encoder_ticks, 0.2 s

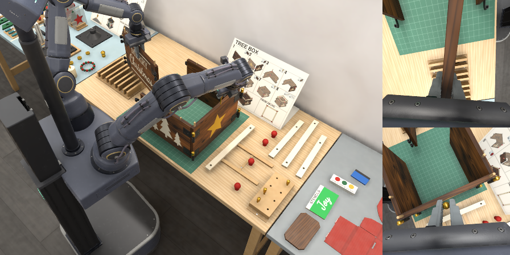R joints 23 29 16 76 -2 72 -87, 535 -276 315, 9 42 -90, 98 -21 0, 13. L joints 8 28 16 95 -31 64 -76, 481 222 252, 0 0 -100, -99 13 0, 15. Torso joints 587. Base. Camera -237 -948 1313, 43 48 -77, 75 -66 1
2306,2373,2232,2908,2027,2868,1057,13,2143,2365,2234,3124,1701,2782,1178,15,587,0,0,2048

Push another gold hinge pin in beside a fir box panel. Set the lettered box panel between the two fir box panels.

2234,2392,2264,2871,2004,2934,1050,0,2154,2374,2268,3121,1683,2794,1035,0,587,0,0,2048
